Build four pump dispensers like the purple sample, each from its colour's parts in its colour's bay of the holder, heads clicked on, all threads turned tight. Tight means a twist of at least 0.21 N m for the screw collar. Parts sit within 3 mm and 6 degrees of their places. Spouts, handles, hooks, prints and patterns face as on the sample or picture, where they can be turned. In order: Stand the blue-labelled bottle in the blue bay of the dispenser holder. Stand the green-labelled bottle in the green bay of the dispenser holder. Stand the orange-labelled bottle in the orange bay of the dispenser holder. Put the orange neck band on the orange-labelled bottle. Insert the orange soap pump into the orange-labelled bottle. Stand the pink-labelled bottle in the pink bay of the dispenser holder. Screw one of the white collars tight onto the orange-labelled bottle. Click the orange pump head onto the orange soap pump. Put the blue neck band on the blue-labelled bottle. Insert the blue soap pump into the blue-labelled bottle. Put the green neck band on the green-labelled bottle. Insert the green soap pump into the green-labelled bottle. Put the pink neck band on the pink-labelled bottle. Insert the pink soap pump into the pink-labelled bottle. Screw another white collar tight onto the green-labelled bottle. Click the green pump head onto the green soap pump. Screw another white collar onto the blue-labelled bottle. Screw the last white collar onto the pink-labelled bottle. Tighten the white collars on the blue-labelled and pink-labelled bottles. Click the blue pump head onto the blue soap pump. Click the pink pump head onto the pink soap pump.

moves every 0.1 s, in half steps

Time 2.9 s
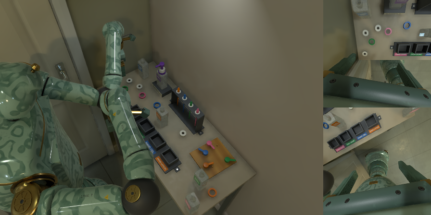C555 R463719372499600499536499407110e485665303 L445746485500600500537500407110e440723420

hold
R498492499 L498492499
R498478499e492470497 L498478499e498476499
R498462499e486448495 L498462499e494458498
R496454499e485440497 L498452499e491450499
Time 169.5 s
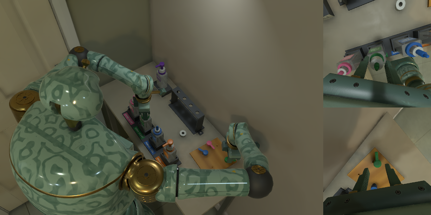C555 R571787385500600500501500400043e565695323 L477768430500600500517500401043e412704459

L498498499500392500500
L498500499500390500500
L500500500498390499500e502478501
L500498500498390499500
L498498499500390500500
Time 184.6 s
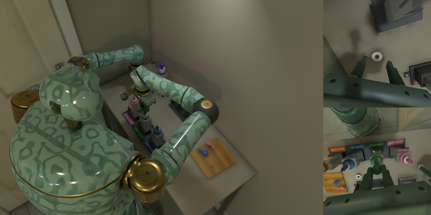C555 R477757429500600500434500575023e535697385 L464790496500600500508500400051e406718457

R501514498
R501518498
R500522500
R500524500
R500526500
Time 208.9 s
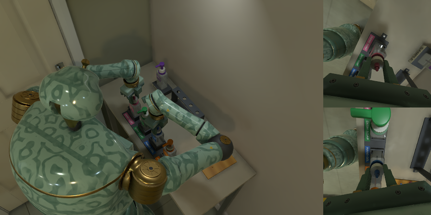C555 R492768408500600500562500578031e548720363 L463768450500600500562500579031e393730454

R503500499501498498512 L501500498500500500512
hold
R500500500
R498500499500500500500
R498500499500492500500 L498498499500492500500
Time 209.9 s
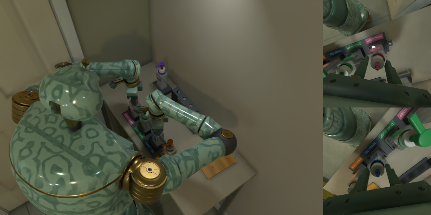C555 R492768408500600500486500599043e550713365 L463768450500600500487500599043e393725457

R500500500501394498500 L498500499500394500500
R500500500500394500500 L498498499500394500500
R498498499500394500500 L500498500500394500500e497482508
R498498499500394500500 L501498498500394500500
R498498499501394498500 L499500497500394500500
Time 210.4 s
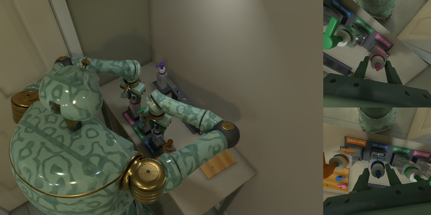C555 R492768408500600500410500544043e551703367 L463768450500600500410500544043e392719459

R500498500501394498500 L500498500500394500500
R500498500500394500500 L500498500500394500500
R500498500500394500500 L500498500500394500500e498484506
R500498500501392498500 L498500499500392500500
R498500499501394498500 L498500499500394500500
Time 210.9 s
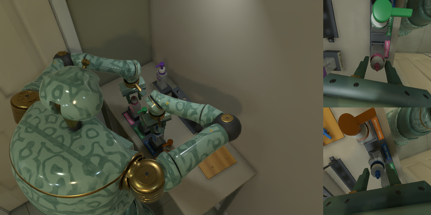C555 R492768408500600500409500459043e550695369 L463768450500600500409500459043e392714461

R498500499498394499500 L500498500500392500500
R498500499498394499500 L498498499500392500500
R500498500500394500500 L498498499500394500500
R500498500500394500500 L500500500500394500500e501486503
R498498499501394498500 L501500498500396500500
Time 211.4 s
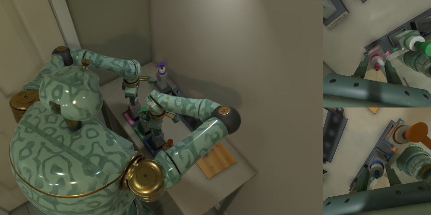C555 R492768408500600500494500400043e548687371 L463768450500600500494500400043e392708462

R498498499501394498500 L501498498500396500500
R499498497500396500500 L498498499500394500500
R501500498500396500500 L498498499498394499500
R500500500500400500500 L498500499498400499500
R500498500498436499500 L500498500500436500500
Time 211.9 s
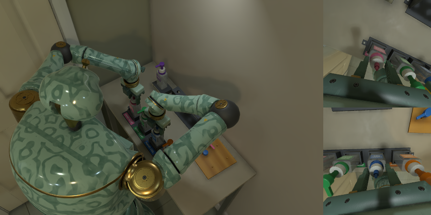C555 R492768408500600500576500435043e546680372 L463768450500600500576500435043e393702463

R498498499500476500500
L501498498500496500500
R500500500500500500476 L499500497500500500476
R500500500
hold
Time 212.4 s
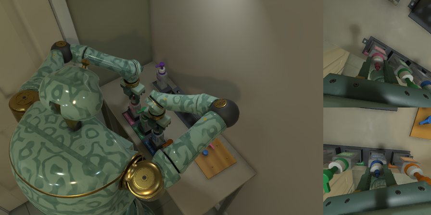C555 R492768408500600500579500439031e546680373 L463768450500600500579500438031e393701463

hold
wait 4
R501500498
hold
hold
R499500497500548500500 L500500500500546500500
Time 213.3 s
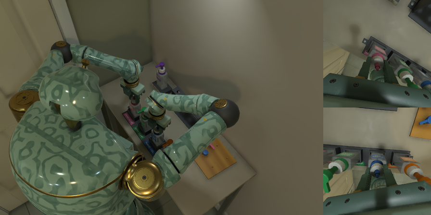C555 R492768408500600500579500439031e546680373 L463768450500600500579500438031e393701463

R499500497500594500500 L500500500500592500500
R501500498500612500500 L500500500500612500500e495530497
R501500498499614502500 L500500500501614498500
R501502498499614502500 L500500500501614498500
R501502498500614500500 L501500498501614498500
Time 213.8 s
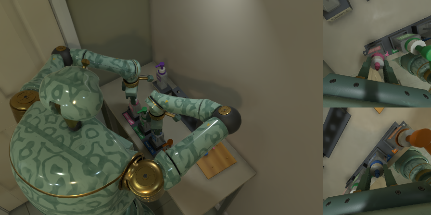C555 R492768408499600500495500400031e549686371 L463768450500600500495500400031e392708463

R501502498498612499500 L501500498501612498500
R501502498497614501500 L501500498500614500500
R501502498499614502500 L503500499500614500500
R501502498500614500500 L503500499501614498500
R501502498500614500500 L500500500501614498500
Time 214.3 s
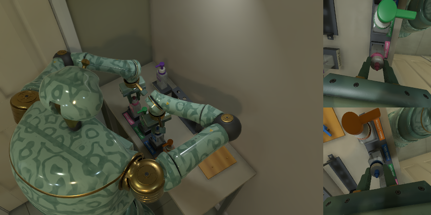C555 R492768408500600500407500464031e550695369 L463768450500600500407499464031e392713461

R500502500500614500500 L500500500501614498500e497530491
R500502500500612500500 L500500500501612498500
R501502498500614500500 L500500500501614498500
R501502498500612500500 L503500499501612498500
R501502498500612500500 L503500499501612498500
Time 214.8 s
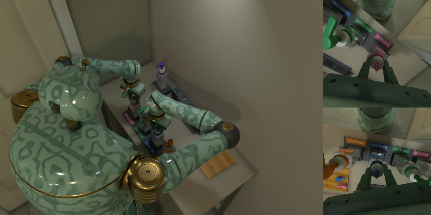C555 R492768408499600500415499553031e551704366 L463768450499600500415500553031e392719459

R503502499498614499500 L501500498501614498500
R503502499498614499500 L501500498498614499500e499530487
R501502498498614499500 L501500498498614499500
R501502498500614500500 L501500498498614499500
R501502498500612500500 L499500497498614499500
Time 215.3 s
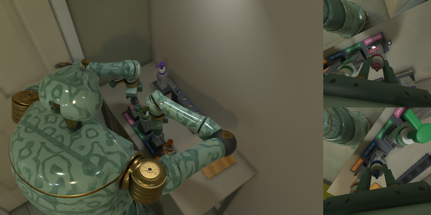C555 R492768408499600500514500599031e550713364 L463769450499600500514500599031e393726456

R501502498500604500500 L499500497498604499500
R500502500500568500500 L501500498498568499500
R500502500500526500500
L501500498500504500500
hold
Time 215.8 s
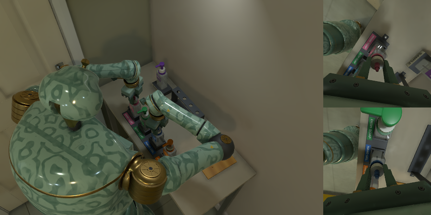C555 R492769408499600500552500585031e549718363 L463769450500600500552500586031e393728455

R500500500500500500500
hold
hold
hold
R500500500500500500500
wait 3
R500500500500500500512 L499500497498500499512
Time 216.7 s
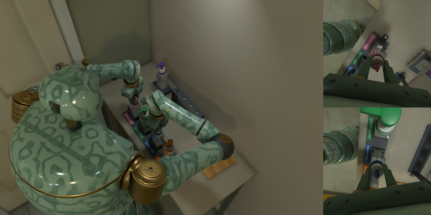C555 R492769408499600500552501585031e549718363 L463769450500600500551500586031e393728455

hold
L500500500500500500500
R499498497
hold
R500500500501470498500 L498498499500472500500
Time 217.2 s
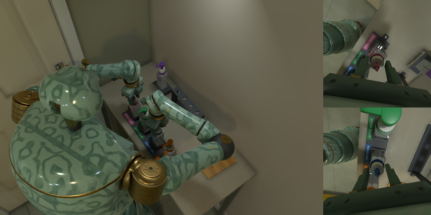C555 R492769408499600500551501586043e549718363 L463769450500600500550500587043e393728455

R499502502501426498500 L498498499500428500500
R498500499501398498500 L500498500500400500500
R498500499501392498500 L501498498500394500500
R500500500500390500500 L501500498500390500500e497482508
R500498500498390499500 L498500499500390500500
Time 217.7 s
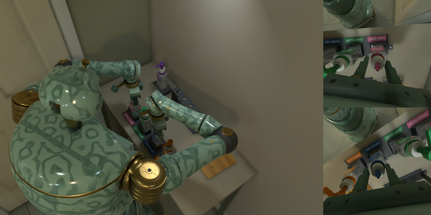C555 R492769408500600500461500592043e550710365 L463769450500600500461500592043e392723458

R498498499500392500500 L498498499500390500500
R498498499500390500500 L500498500500390500500
R500498500501392498500 L500498500500392500500
R500498500501392498500 L500500500500392500500e498484506
R498498499500392500500 L498500499500392500500
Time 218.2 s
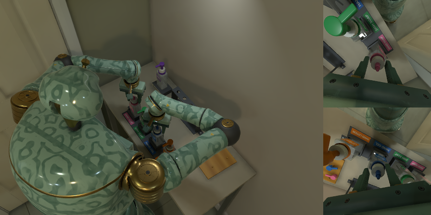C555 R492769408500600500401500515043e551701368 L463769450500600500401500516043e392717460

R498498499500390500500 L498498499500388500500
R498500499500390500500 L498498499500390500500
R499500497500390500500 L500500500500392500500
R500498500501390498500 L500500500500390500500e502484504
R500498500501392498500 L500498500500392500500
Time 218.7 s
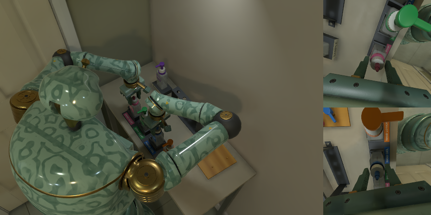C555 R492769408500600500435500424043e550692370 L463769450500600500435500424043e392711462

R498498499499390497500 L498498499500390500500
R498500499498392499500 L499498497500390500500
R500500500500390500500 L501498498500390500500
R500498500500390500500 L500498500500392500500
R499498497500392500500 L500500500500392500500e501486503
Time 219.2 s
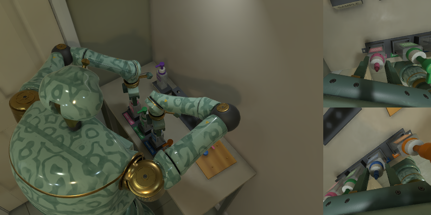C555 R492769408500600500529500404043e547684372 L463769450500600500529500404043e393705463

R498500499501392498500 L498500499500392500500
R500500500501418498500 L498500499500416500500
R500498500500462500500 L500498500500460500500
hold
R500498500500500500476 L499498497500500500476
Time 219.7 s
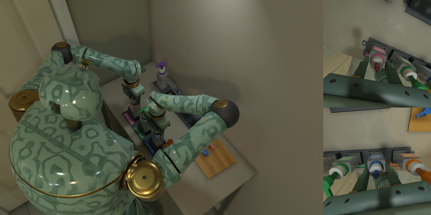C555 R492769408500600500570500428043e546680373 L463769450500600500570500429043e393703463

hold
hold
L500500500
hold
R499500497500528500500 L500500500500528500500
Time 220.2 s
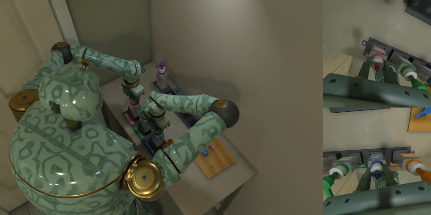C555 R492769408500600500568500427031e546680373 L463769450500600500568500427031e393703463

R501500498500570500500 L500500500500570500500
R501500498500598500500 L498500499500600500500
R500500500499606502500 L501500498500606500500
R500500500499608502500 L501500498500608500500
R501500498500608500500 L501500498500608500500
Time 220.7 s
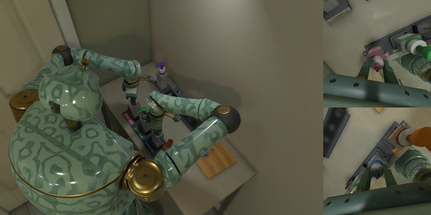C555 R492769408499600500484500401031e548686371 L463769450499600500484500401031e393707463

R501500498500608500500 L500500500498608499500
R501500498500606500500 L500500500499606497500
R501500498500606500500 L501500498501606498500e495528494
R500500500500608500500 L501500498501608498500
R500500500500608500500 L501500498500608500500
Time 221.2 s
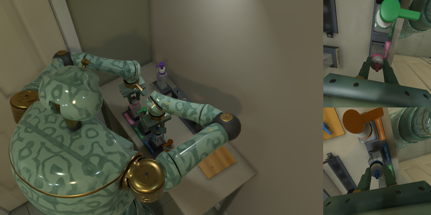C555 R492769408500600500409500459031e550694369 L463769450500600500409500459031e392713461

R500500500500608500500 L501500498500608500500
R501500498500608500500 L501500498501608498500
R501500498500608500500 L500500500499608497500
R501500498500606500500 L500500500498606499500
R501500498500608500500 L501500498500608500500e500528490
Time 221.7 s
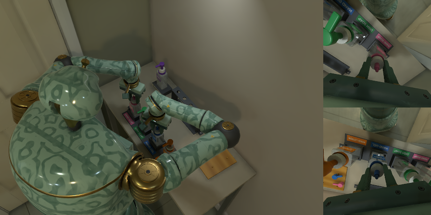C555 R492769408499600500416499554031e551703367 L463769450499600500416500554031e392718460

R503500499500608500500 L501500498500608500500
R503500499498610499500 L501500498498610499500
R501500498498608499500 L501500498498608499500
R501502498498608499500 L501500498499608497500
R501502498500608500500 L501500498499608497500
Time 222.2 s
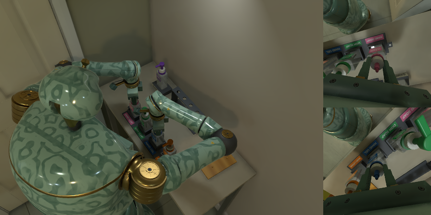C555 R492769408499600500499500600031e550712364 L463769450500600500499500600031e392724457

R501500498500608500500 L501500498498608499500e502528487
R501500498500582500500 L501500498500582500500
R500502500500538500500 L501500498500538500500
hold
hold
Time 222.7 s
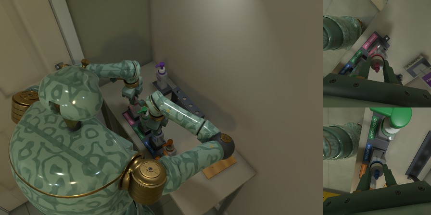C555 R492769408500600500543500590031e549717363 L463769450500600500543500590031e393727455

R500500500500502500517 L501500498500504500517
hold
hold
hold
hold
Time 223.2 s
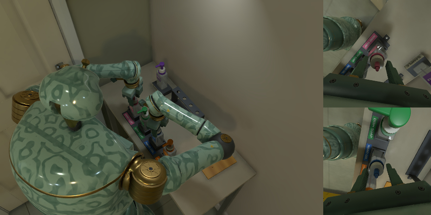C555 R492769408500600500544500590048e549718363 L463769450500600500544500590048e393728455

R500484500 L498484499500498500500
R501462498 L500462500500494500500
R515442493 L503438514500480500500
R534430490500498500495 L505424535500460500500
R563448483 L509430560500448500500
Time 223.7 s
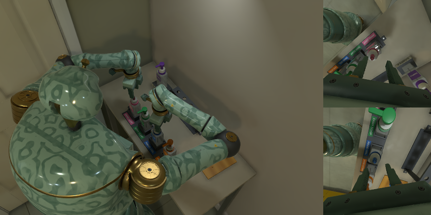C555 R495758407500600500543500590044e552711362 L464758454500600500530500596048e394718460

R589480477 L514454585500446500500
R603510471500498500500 L516470599500446500500
R600530472 L517478602500448500500
R593550475 L516478603500450500500
R586564477499498497500 L515480601501452498500
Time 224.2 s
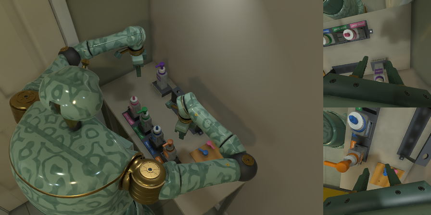C555 R520762401499600500542500591043e562709341 L468749479499600499481501598048e400707461

R581572478 L513484582501462498500
R578574479 L509490557503472499500
R575574479500498500500 L504494532503484499500
R572570480
R559556485
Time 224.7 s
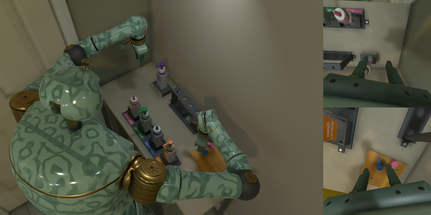C555 R543783395499600500541501591043e562713327 L470746493500600500460500592048e406703460

R542542488
R525524493
hold
hold
hold
hold
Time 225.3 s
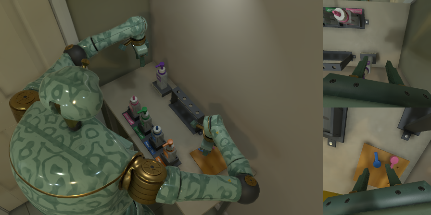C555 R547787394500600500541500591043e562715325 L470746493500600500460500592048e406704460

R498522499
R498544499
R499548502
R499536502
R500520500
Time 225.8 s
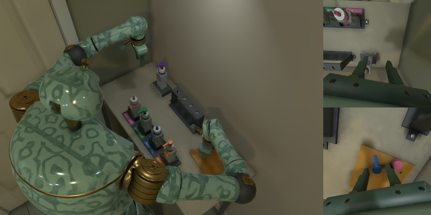C555 R547796394499600500541500591043e560719326 L470746493500600500460500592048e406704460

R499506497501498498500
hold
R498498499500500500468
hold
hold
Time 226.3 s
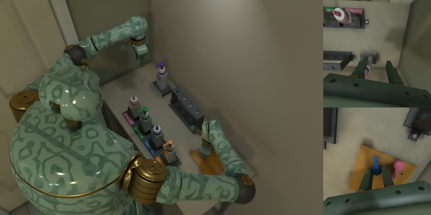C555 R547797394500600500540500591024e560719326 L470746493500600500460500592048e406704460

hold
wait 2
R497478501500496500500
R491454503500490500500
R470434508500474500500
R448426512500458500500
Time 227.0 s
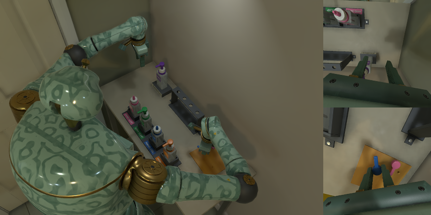C555 R544789395500600500532500595023e562716326 L470746493500600500460500592048e406704460

R430428517500452500500
R420436520498454499500
R415438521498454499500e500474556
R415438521499454502500e497472561
R418440521499454502500
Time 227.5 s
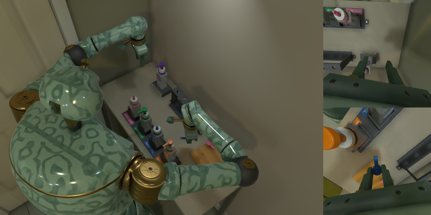C555 R524771400500600500489500599023e562709338 L470746493500600500460500592048e406704460

R416440520499454502500
R416438520500454500500
R416440522500454500500
R418448521499456502500
R421458519499460502500
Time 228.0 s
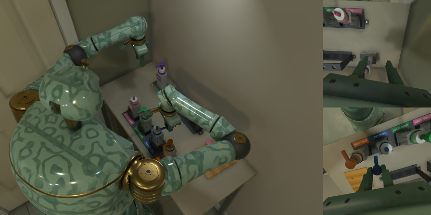C555 R502756405500600500449500586023e556701358 L470746493500600500460500592048e406704460

R435470516502468501500
R456484511502478501500
R479494505500488500500
hold
hold
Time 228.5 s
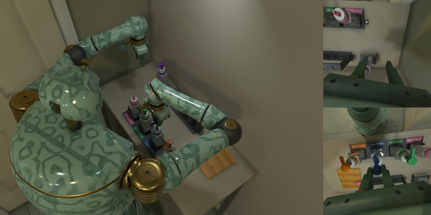C555 R492752408500600500434500575023e551699367 L470746493500600500460500592048e406704460

R498500499
hold
R497512501
R497522501
R499526502
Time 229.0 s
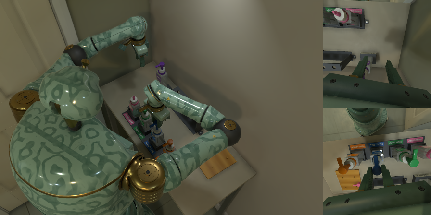C555 R491755408500600500434500575023e551700367 L470746493500600500460500592048e406704460

R499522502
R498518499
R499514497
R501514498
R500518500
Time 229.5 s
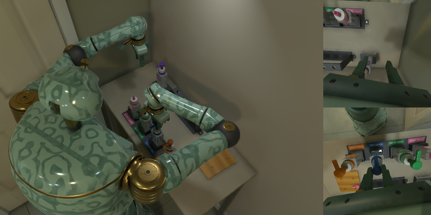C555 R491758408500600500434500575023e551702367 L470746492500600500460500592048e406704460

R501522498
R503526499
R503528499
R500530500
hold
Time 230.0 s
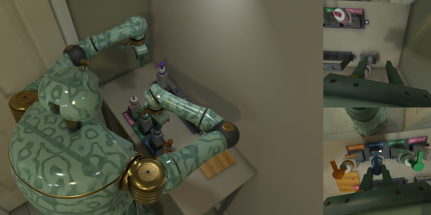C555 R491759408500600500434500575023e551703367 L470746492500600500460500592048e406704460

hold
R503524499
hold
R501522498
R501514498
R501506498
R501500498
R500494500
